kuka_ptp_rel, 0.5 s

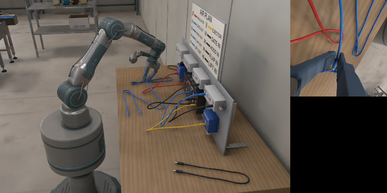R joints -39 37 87 10 76 -68, 416 368 871, -35 -8 -93, -91 -22 36, 10. Torso joints 50. Base. Camera 415 -1222 1663, 0 87 -50, 100 -1 -1

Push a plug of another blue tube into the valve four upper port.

PTP_REL {A1 11.26, A2 -14.40, A3 11.85, A4 0.22, A5 -13.30, A6 12.99}
GRIP(5.3)
